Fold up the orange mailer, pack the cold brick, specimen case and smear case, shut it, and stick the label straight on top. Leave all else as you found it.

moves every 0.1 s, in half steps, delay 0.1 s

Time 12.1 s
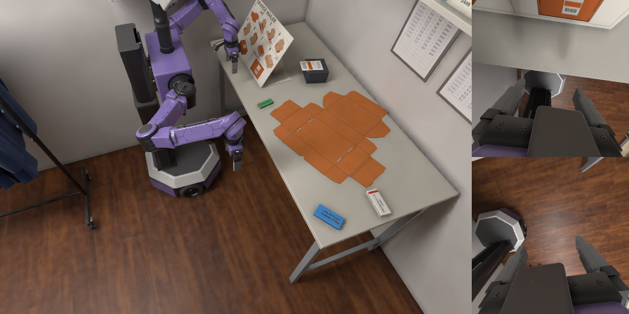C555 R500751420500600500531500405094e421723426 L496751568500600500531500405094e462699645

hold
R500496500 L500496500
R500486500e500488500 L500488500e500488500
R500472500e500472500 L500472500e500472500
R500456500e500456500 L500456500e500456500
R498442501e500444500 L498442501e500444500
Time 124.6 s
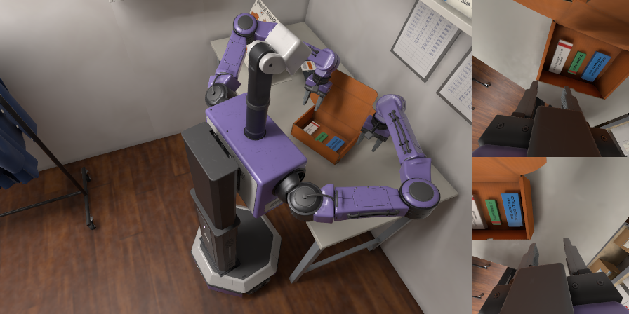C555 R632730424500600500583500445050e624677340 L584730477492599489580500440047e511662512

hold
hold
hold
hold
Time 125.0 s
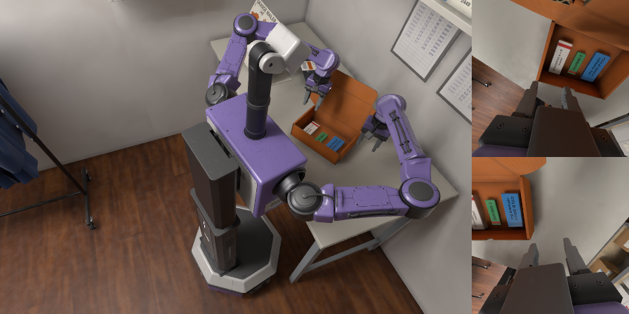C555 R631730423500600500583500445050e624677340 L584730476492599489580500440047e511662512

hold
R507458508500470500500 L485474510503532495500
R519422520500438500500 L473452524506562490503
R531400538503410499500e497482546 L464432535509590484500e446504518
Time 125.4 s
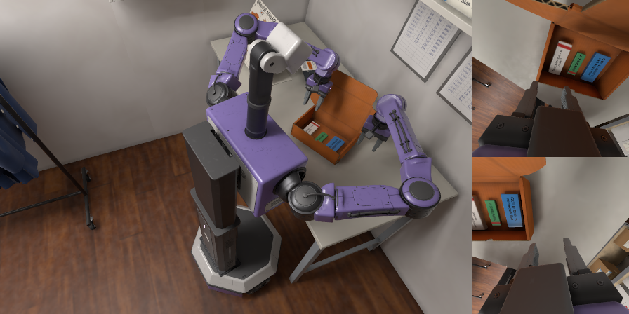C555 R632729424500600500585500447050e624677340 L584729477492599489579500439047e511662512

R535410552504402500500e499496559 L464430544509598484500e443512521
R540434564506400501500e501512572 L475434548509600484500e450520520
R547456572508400502500e497520583 L489442556506602485500e460526519
R552472579510400503500e494526593 L508454564503602486500e474532518
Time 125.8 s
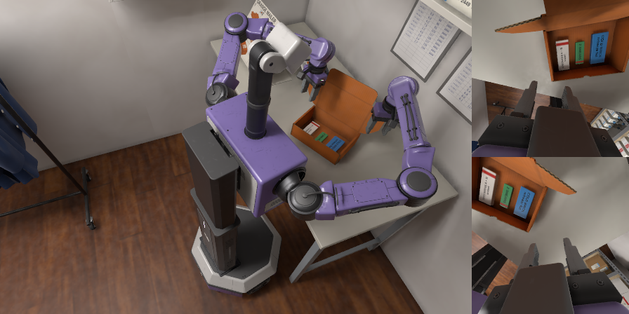C555 R638713432499600502600501501050e624676352 L579717484498600497532498405050e500664516

R553480585511400501500e486528602 L523464573502602488500e488536516
R552482587511400501500e476526613 L536474582500602488500
R548486582511406501500 L545480587500602488500
R534492558509432500500 L549482589498602487500
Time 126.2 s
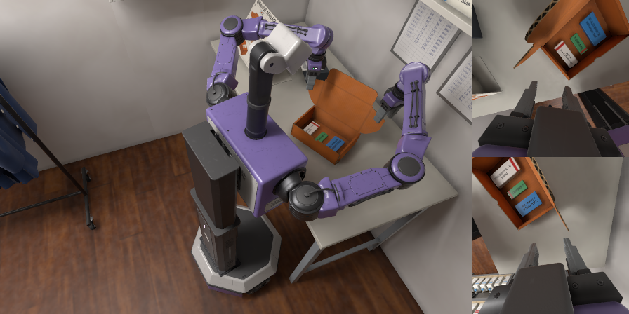C555 R645710444495600505588502548050e622679365 L581712494504600498483498401050e499668517

R519498531 L547484584497596489500
R508500511503486499500 L534488558498570492500
L519492531
L509496509502514497500
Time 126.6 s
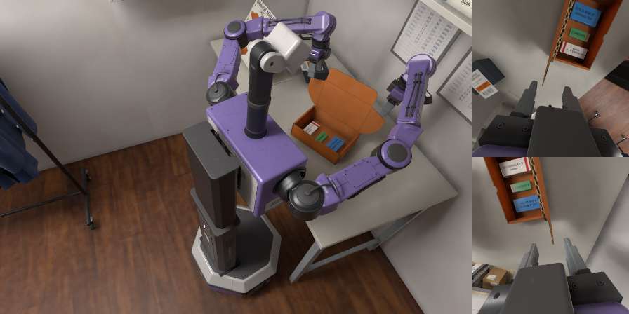C555 R649709451492599507569500572050e618680375 L589709508507599492435499424050e503673518

hold
L500500500
hold
R502518501497500498500 L500518500501500503500
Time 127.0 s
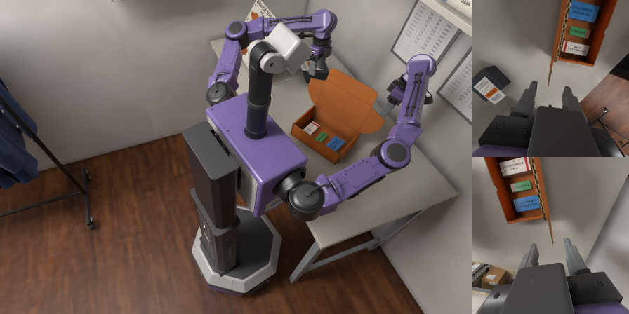C555 R650709451492599507569500572050e618680376 L590709509508599493431500428050e504673518

R503550502490500497500 L503550502503500511500e515518502
R503584504485500494500 L504582505505502516500e524530502
R502604501484500491500 L503604504509500517500e526534503
R502592501487500490500 L502592501508500514500e517530503
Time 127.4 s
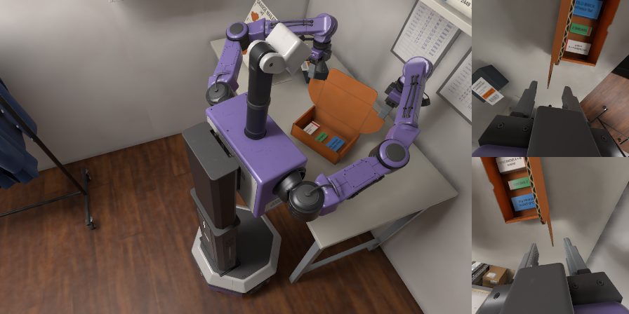C555 R650714451494600503569502572050e618682377 L590714509504600494431498428050e506675519

R499558497 L499558497
R497524498497500496460 L497524496503500502460
R497504498501500498460 L498504499503500499460
R498500499500500500462 L498500499500500500465
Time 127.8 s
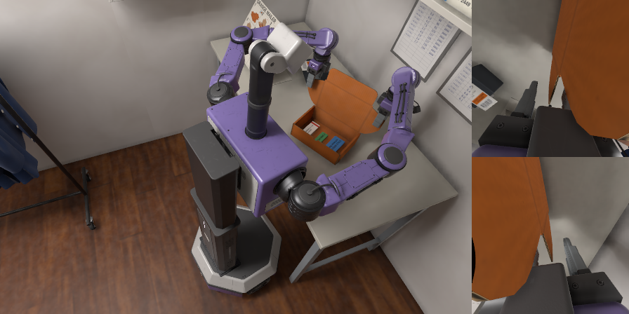C555 R650726451498600498569503572038e619688377 L590726509498600498431497428035e508679519

hold
hold
hold
R500500500
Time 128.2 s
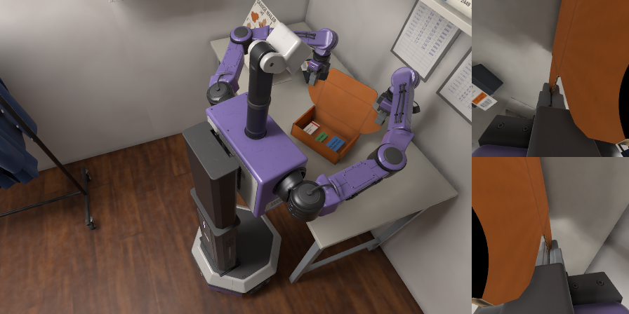C555 R650726451498600498569503572006e619688377 L590726509498600498431497428006e508679519

hold
R496500495501510498500 L496500495501490498500
R486500488505530496500 L489500487505472496500
R477500480506556494500e523498451 L482500474505446496500
R465500476503582495500e520490447 L478500465505420496500
R457500478501598498500e514480455 L481500457503400499500
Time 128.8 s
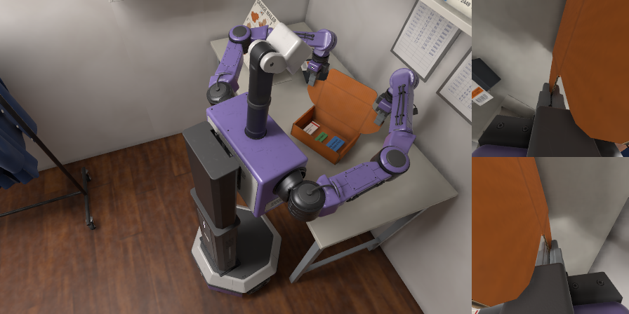C555 R648726450500600500578500563006e621687373 L589726508500600499440499420006e506678519

R451500484499608502500e507470463 L486500451500390500500
R447500493499612502500e502464476 L493498448499386502500
R444500501501614503500e499462486 L501498445497386501500
R447500509501612503500e495462497 L509498448497390501500
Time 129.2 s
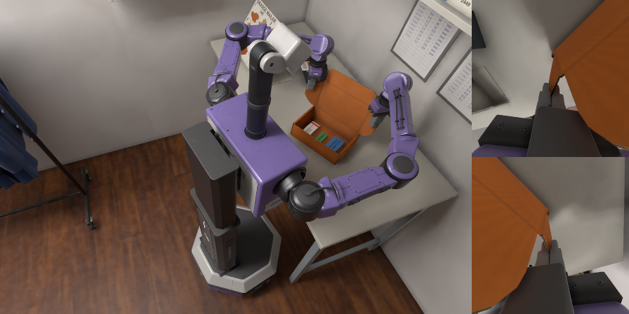C555 R642726447501600500599499511006e623684366 L586726501501600501493501400006e503673519

R451500514501606503500e492464502 L517500452498394499500
R457500519499598502500e488466509 L521500459500402500500
R465500522499588502500e486466517 L524500465500410500500
R473500519500570500500e488474516 L521500475500430500500
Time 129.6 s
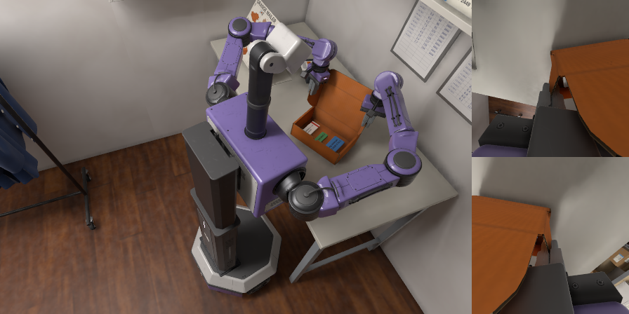C555 R634726448500600500588500453006e622678365 L587726493500600500550500413006e507667516

R483500514 L513500485498456499500
R492500507500520500500
hold
hold
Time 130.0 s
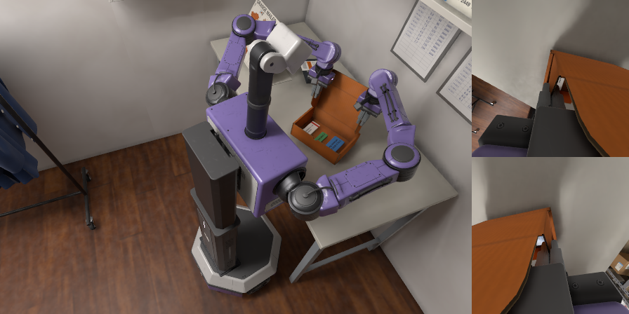C555 R631726450500600500570500428006e620675367 L590726490500600500574500433006e510664513

hold
R499500502500498500528 L500498500500500500528
hold
hold
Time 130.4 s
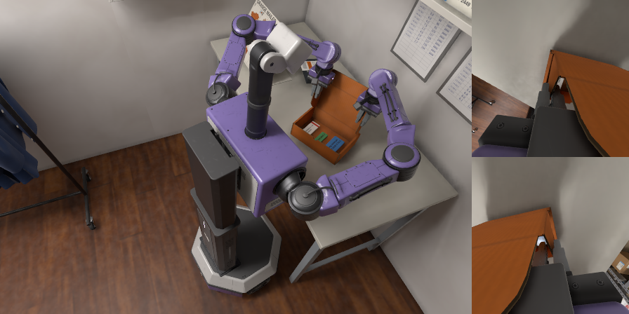C555 R631726451500600500569500428030e620674367 L590726490500600500575500433024e509664513

hold
R497500501503500499500 L502500497501500498500
R486502508510500490500 L510502487512500491500
R475502516520500481500 L516504475521500482500e506492494
R469502522520500481500 L524504470521500482500
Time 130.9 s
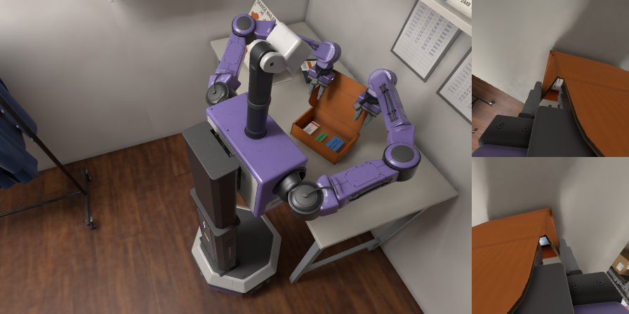C555 R630726451501600501570500428034e620674367 L590726490501600501575500433034e510664513

R473502524 L526502471
R478500527506500494500 L528500479
R483500530 L529500484
R486500529 L529500489
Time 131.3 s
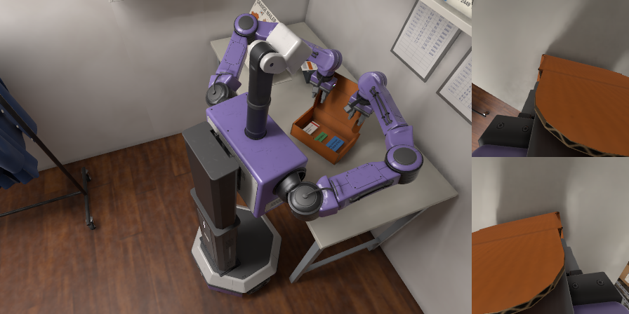C555 R626727454510599510569500428035e621674365 L594727485509599511575501433034e512662512

R489500528e492506527 L528498491
R493500526 L526500494
R496500523 L523500497
L516500500
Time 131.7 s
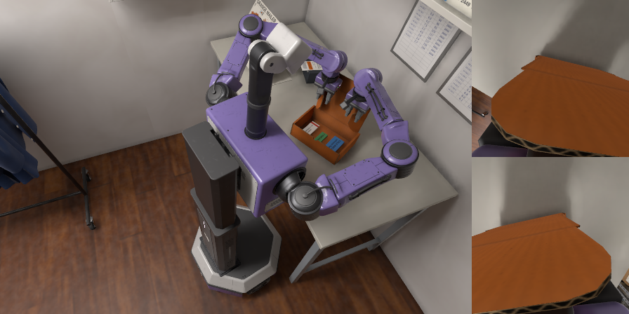C555 R624727459511599510569500428034e619674370 L598727484509599511575501434034e517662509

L507500499
R500500491 L490500501
R503500474 L476500502
R510500462 L463500509
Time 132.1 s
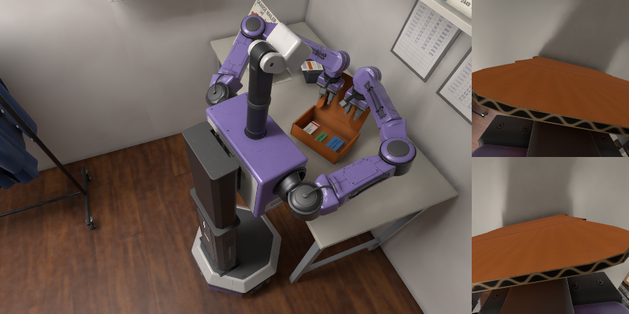C555 R624727461510599510569500428034e619674371 L600727484509599511575501433034e518662509

R517498457 L457500515e458508522
R524500461 L459500520
R528492466499498502500e512508466 L464492528500504500500
R526456473499486502500e506496473 L470456525500514500500
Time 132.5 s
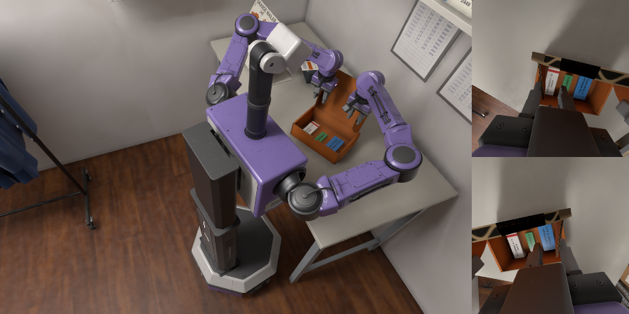C555 R626727454511599510569500428034e621673365 L594727486509599511575500433034e512662512

R524414474499470502509e499480477 L470420520500524500507
R525380468493446505500e492466489 L443416500497518501500
R528370458484428507506e487462499 L409446483496504503504
R529376464480412507500e482466520 L404504467499492502500
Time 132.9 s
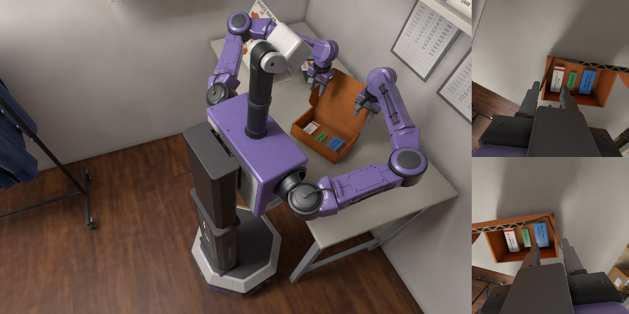C555 R631714449507599510581500442049e621670361 L587716489511599509568500426045e501661514

R527392481479406504500e476470539 L424556460504488497500
R521412507485402498500e475482557 L463600459510490494500
R516432532491402495500e473492569 L494622462513494489500
R510446552498400492500e471502576 L508634473518498485500
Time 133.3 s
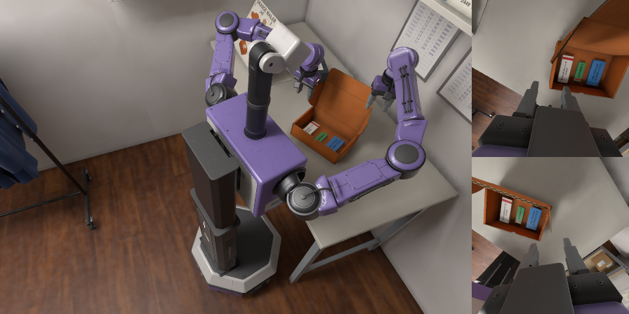C555 R635698446502600503598498482049e618666365 L576722483511599511571500430045e495663516

R506454563500400491500e466506582 L508632482520500481500
R499458571501400489500 L503596490514502483500
R494464577502404488500 L500554496
R471484589501418489500
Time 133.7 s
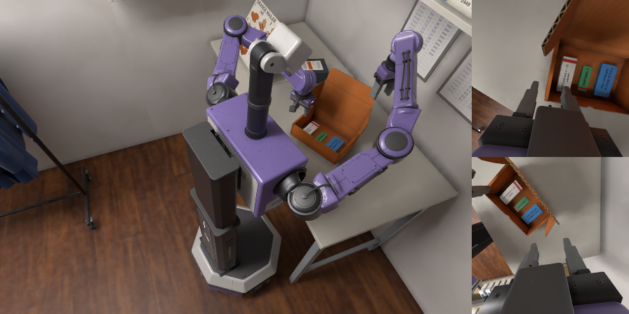C555 R636689454504600504593495537049e613667378 L577743480519596521572501431045e502667517

R450506593502436492500
R452516574501462494500 L501500498500500500500
hold
hold
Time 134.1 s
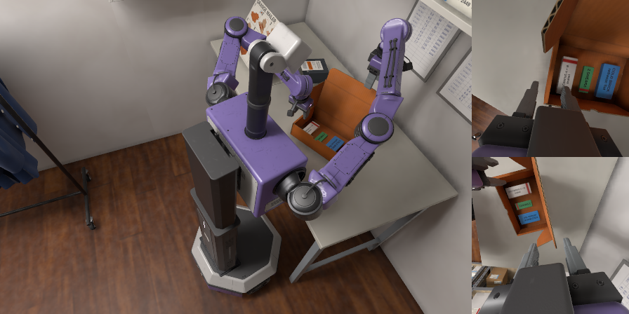C555 R630688469507600507570490571049e602668392 L577745480522595522572500430045e502668517

L501498498
R500500500
hold
hold
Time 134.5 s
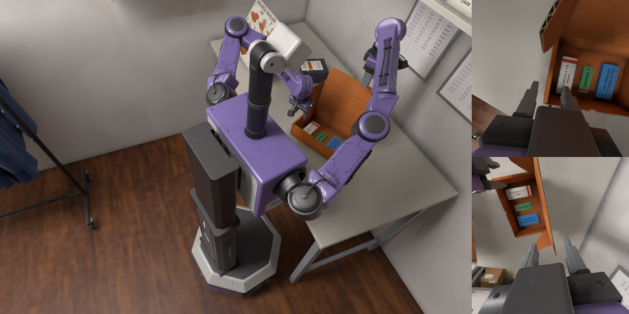C555 R629689470508599507569489571049e602668392 L577745480522595522572500430045e502668517

hold
hold
R501500498
R501500498
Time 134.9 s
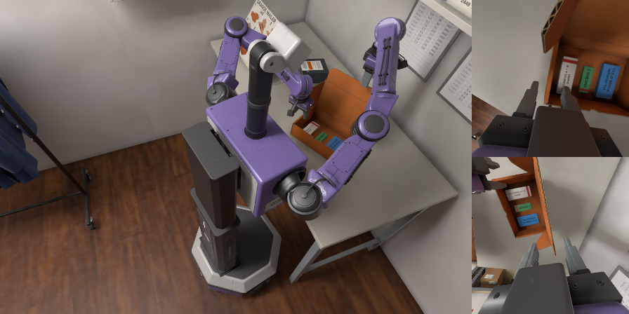C555 R629689470508599507569489571049e602668393 L577745480522595522572500430045e502668517

R501500498 L502500501
hold
hold
hold
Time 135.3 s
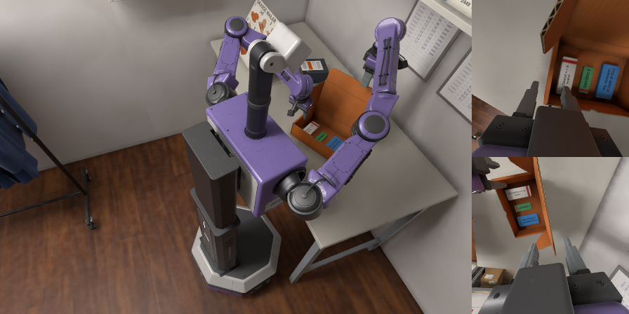C555 R629689470508599507569489571049e602668392 L577745480522595522572500430045e502668517

hold
R501520503 L499534502507500495500
R503542506 L500566504510500490500e520526505
R507564508 L498582503510500490500e528534504
R509566509 L499570502e523534504
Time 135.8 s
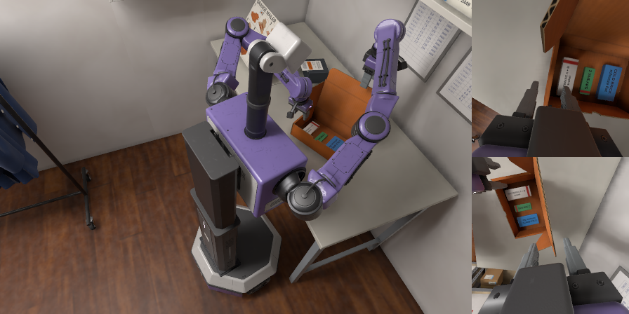C555 R629691470508599507569489571049e603669392 L577749480523594525572500430045e503669517

R506550506 L500544500e514522503
R501526503500500500497 L498522499501500498497
R498508499502500501496
R498500499 L498500499500500500497
